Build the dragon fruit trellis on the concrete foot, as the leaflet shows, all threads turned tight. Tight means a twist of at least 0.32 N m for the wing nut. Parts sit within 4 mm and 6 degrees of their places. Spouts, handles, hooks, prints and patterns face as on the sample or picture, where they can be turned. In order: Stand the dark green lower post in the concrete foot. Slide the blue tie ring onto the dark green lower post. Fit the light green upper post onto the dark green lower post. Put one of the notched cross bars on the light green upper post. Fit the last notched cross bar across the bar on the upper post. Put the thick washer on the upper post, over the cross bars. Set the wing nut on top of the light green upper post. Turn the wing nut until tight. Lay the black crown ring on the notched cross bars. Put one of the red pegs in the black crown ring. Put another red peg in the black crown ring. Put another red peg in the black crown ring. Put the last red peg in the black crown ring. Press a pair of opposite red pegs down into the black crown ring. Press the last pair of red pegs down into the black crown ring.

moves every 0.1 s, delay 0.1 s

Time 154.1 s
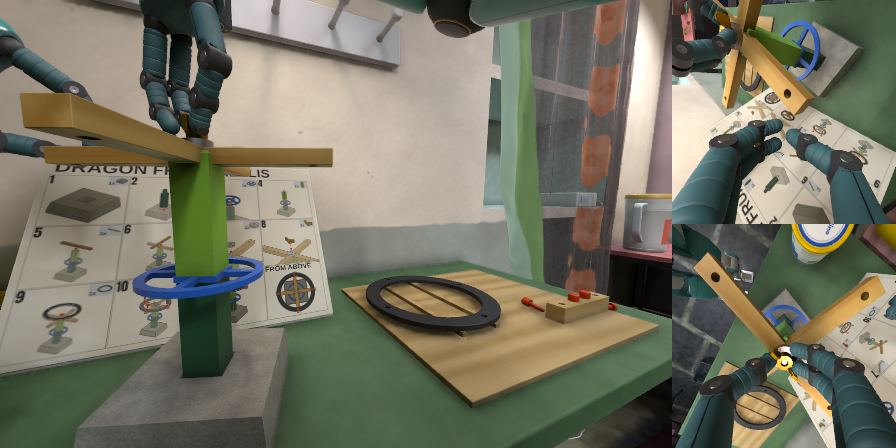C505 R465480312499600501416499554014t500484646i512514647m488516647e536440323 L429486321554574539440567457003t500511645i512490646m488491646e415433225 E460506

R499500501500508500500i500495500 L503505502
R499500501500516500500i500495500 L502505501
R499500501500527500500i500495500 L502505501
R499500501499535500500t500513495i500492496m500490496 L502505500
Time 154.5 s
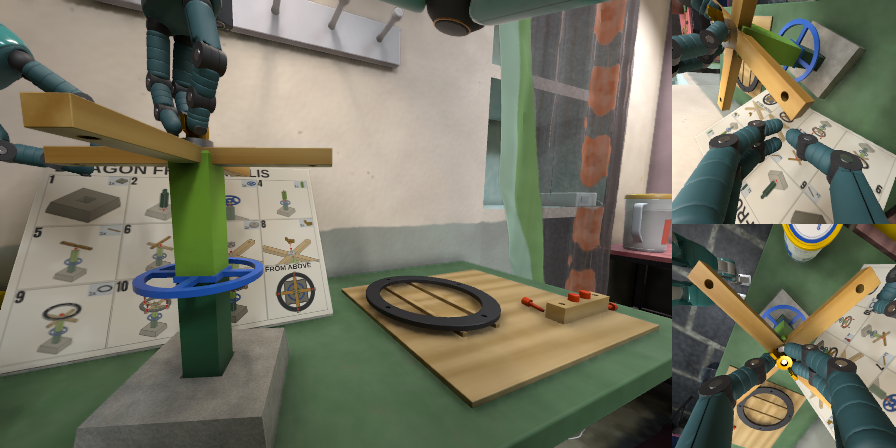C505 R464480312500600501424499564012t500483646i512508647m488516647e536440323 L430488321554575539440567456003t500511645i512490646m488491646e415434226 E460506

R499500502499538500500t500523489i500486492m500482493 L502503498
R499500502500538500500t500522489i500487492m500482492 L501502497
R499499502500538500500t500520490m500479492e504492497 L500500498500499501500
R500499502500538500500t500520490i500490495m500479491 L500500497
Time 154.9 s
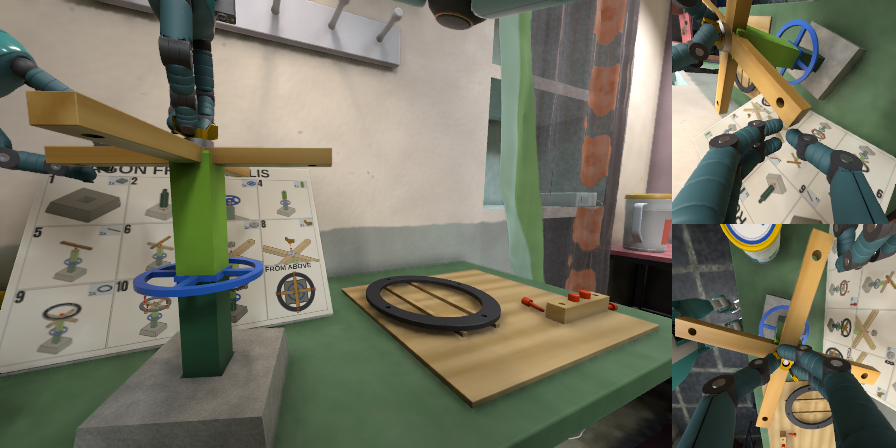C505 R464481313500600500469500595002t500488644i512501644m488515646e536438322 L431490321554575539440567456003t500511645i512490646m488491646e415433226 E460506

R501499502500538500500i500489494m500478490 L501500495500500500500
R500499502499538501500t500521489 L501500494
R500499502499539501500i500488494m500477490 L500500494
R501499502500539500500t500522488i500488493e504493497 L500500495
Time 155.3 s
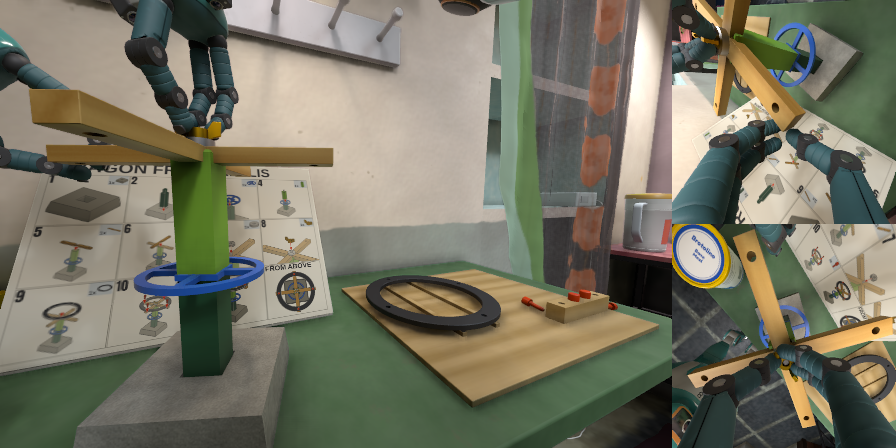C505 R464480314500600500526500597002t500489644i512501644m488515646e537435321 L431489319554575539440566456003t500511645i512490646m488491646e414432224 E460506

R501499501500538500500m500476489 L501500496
R501499501499538500500t500523487i500487493 L501500497
R502499501499538500500 L500500498
R502499501500538501500t500526485i500485491m500473487e505492497
